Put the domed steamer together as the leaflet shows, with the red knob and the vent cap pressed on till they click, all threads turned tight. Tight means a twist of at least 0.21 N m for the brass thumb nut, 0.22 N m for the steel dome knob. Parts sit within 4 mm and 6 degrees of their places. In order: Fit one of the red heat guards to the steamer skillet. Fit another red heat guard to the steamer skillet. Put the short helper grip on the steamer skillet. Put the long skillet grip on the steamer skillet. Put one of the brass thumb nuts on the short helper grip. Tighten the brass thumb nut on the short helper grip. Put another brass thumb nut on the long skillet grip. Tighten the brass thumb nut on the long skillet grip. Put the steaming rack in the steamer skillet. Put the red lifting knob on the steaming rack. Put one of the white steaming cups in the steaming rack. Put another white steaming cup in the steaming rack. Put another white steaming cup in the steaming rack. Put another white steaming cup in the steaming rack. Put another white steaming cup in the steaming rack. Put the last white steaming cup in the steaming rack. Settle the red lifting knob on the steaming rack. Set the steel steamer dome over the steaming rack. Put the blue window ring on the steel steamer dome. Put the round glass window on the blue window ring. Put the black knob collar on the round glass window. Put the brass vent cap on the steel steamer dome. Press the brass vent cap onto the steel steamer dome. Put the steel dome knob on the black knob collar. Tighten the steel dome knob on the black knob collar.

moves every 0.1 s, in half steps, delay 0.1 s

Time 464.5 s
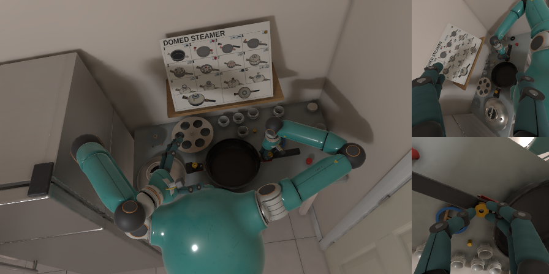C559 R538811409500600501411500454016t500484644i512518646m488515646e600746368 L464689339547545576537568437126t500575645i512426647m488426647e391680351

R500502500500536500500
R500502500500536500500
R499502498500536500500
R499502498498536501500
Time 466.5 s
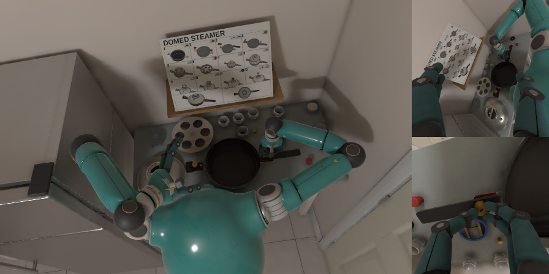C559 R538810409501600500400501506009t500488643i512515645m488512646e600745368 L464689339547545576537568437126t500575645i512426647m488426647e390679351

hold
hold
hold
hold
Rt500523487i500480491m500481490
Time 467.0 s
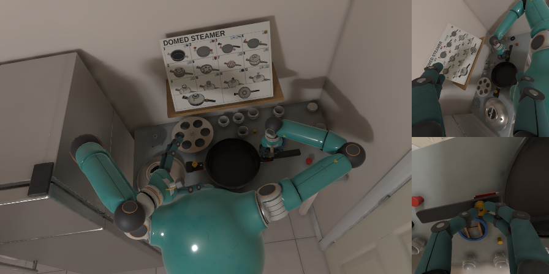C559 R538810409501600500400501505009t500488643i512514645m488512646e600745368 L464689339547544576537568437126t500575645i512426647m488426647e390679351

Rt500506497i500494498m500496497
Rt500491502i500506501m500508501
Rt500487502i500509501m500512501
R500502500t500485503i500511502m500514502
Rt500487502m500508501
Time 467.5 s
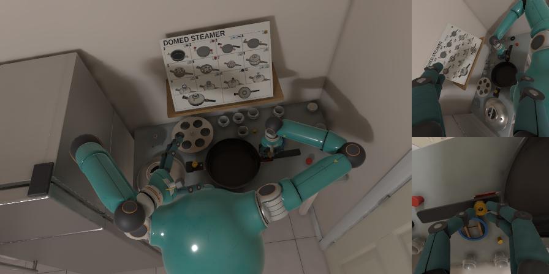C559 R538810409501600500400501506030t500475645i512523646m488523646e600745368 L464689339547545576537568437126t500575645i512426647m488426647e390679351

Rt500496501i500503500m500502500
Rt500501500
R499502498500496500500t500503500i500499500m500499500
R499506498500494500500
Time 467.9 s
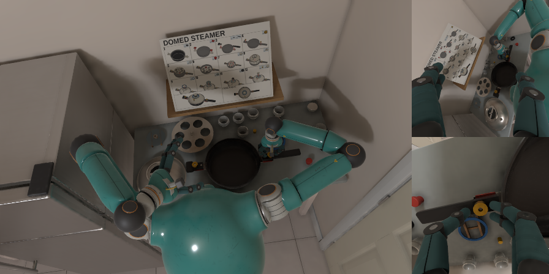C559 R538810409501600500400501504032t500474646i512524646m488524646e600745368 L464689339547545576537568437126t500575645i512426647m488426647e390679351

R499506498500492500500
R500504500500490500500
R500500500500460500500
R499498498498422501500
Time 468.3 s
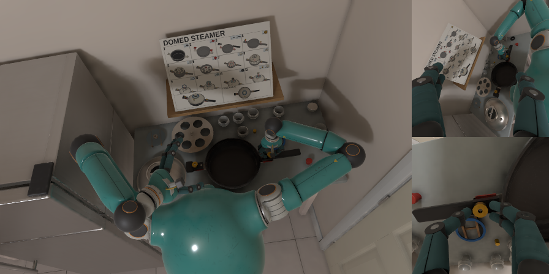C559 R538811409501600501402501481032t500475646i512524647m488524647e600746368 L464689339547545576537568437126t500575645i512426647m488426647e390679351

R500500497500404503500
R500500497500400503500
R502500499498398501500
R500500500498398501500
